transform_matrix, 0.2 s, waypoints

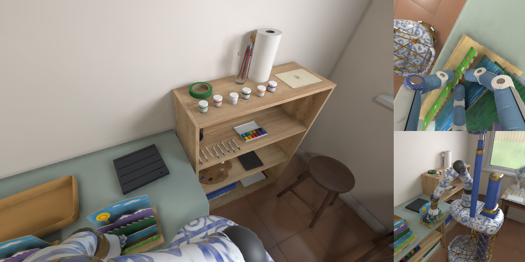R 254 314 51, 15 0 -99, 99 0 15, 19, tips 0 -17 146, 15 9 146, -15 9 147. Base. Camera 15 119 775, 65 -28 -71, -40 -92 0
matrix: -0.002 0.988 0.151 0.254 1.000 0.002 0.004 0.314 0.003 0.151 -0.988 0.051; gripper: 0.019; thumb: 0.000 -0.017 0.146; index: 0.015 0.009 0.146; middle: -0.015 0.009 0.147
base: 0.000 0.000 0.000

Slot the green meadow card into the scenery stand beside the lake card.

matrix: -0.002 0.990 0.144 0.250 1.000 0.001 0.007 0.311 0.007 0.144 -0.990 0.077; index: 0.015 0.008 0.146; middle: -0.016 0.009 0.147
